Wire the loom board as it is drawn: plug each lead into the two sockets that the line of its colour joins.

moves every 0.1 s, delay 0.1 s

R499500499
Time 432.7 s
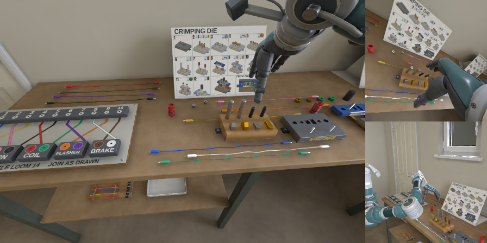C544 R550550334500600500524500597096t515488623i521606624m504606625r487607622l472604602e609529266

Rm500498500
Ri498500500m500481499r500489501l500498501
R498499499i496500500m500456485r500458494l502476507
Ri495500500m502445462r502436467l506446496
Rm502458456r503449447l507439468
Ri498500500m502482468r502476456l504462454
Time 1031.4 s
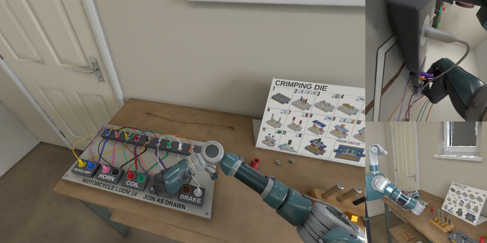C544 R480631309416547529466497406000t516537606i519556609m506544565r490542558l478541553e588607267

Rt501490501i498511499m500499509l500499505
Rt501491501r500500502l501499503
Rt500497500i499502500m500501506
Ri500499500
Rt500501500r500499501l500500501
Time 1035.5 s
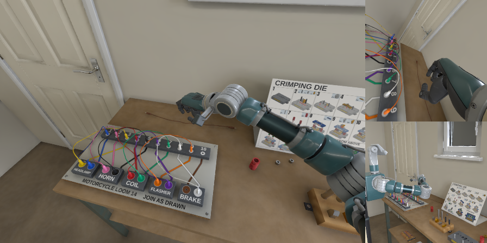C544 R508602361482596524434471569011t518528606i517565608m506543574r490540566l479539560e596574281

R507500519492517506500
R507500518492518506500
R506500518492517507500
R507500518492517507500
R507500517492517507500
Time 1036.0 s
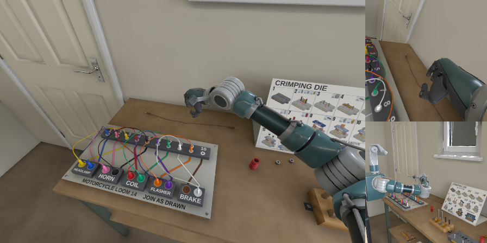C544 R512603371477596515462477589011t518528606i517565608m506543574r490540566l479539560e591575285

R507500517493517508500
R506500517494517508500
R506501517494517509500
R506500516494517509500
R507501516495517509500
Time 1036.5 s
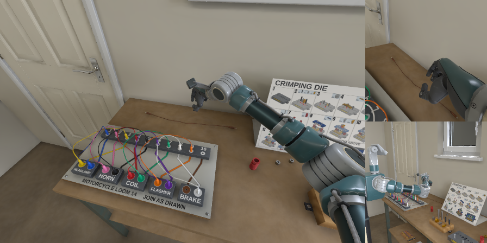C544 R516603380467594511493486599011t518528606i517565608m506543574r490540566l479539560e586576287

R507500516496517509500
R507500515496517510500e492501504
R506500514497517510500
R505500513497516509500
R504501510498513507500
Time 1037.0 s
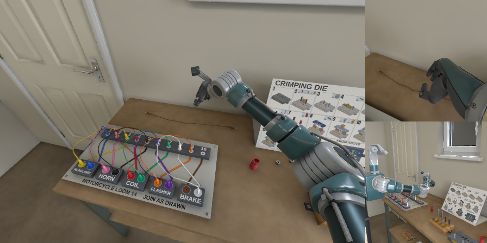C544 R519603388455588516525496597011t518528606i517565608m506543574r490540566l479539560e582577289

R502500507499509505500
hold
hold
hold
R499500499 B500503500
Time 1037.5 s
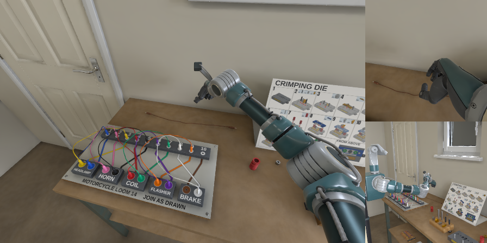C544 R521603392451585520538500592011t518528606i517565608m506543574r490540566l479539560e580578290

B500511500
B500524500
B500538500
B500549500
B500557500
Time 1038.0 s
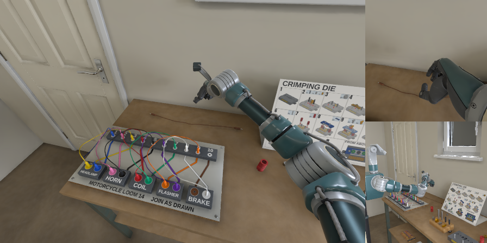C544 R520604392451585520538500593011t518528606i517565608m506543574r490540566l479539560e581578290

B500562500
B500564500
B500564500
B500560500
B500554500
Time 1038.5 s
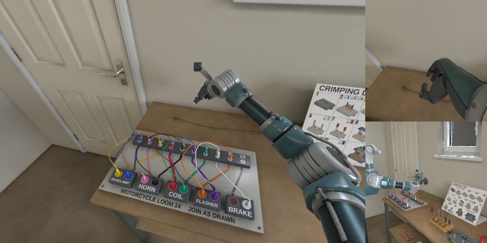C544 R521604392451585520538500593011t518528606i517565608m506543574r490540566l479539560e583578289

B500545500
B500534499
B500522499
hold
hold
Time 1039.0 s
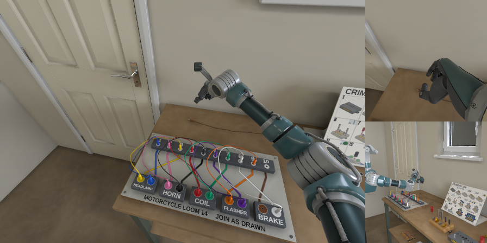C544 R521604392452585520538500592011t518528606i517565608m506543574r490540566l479539560e582578289

hold
hold
hold
hold
hold
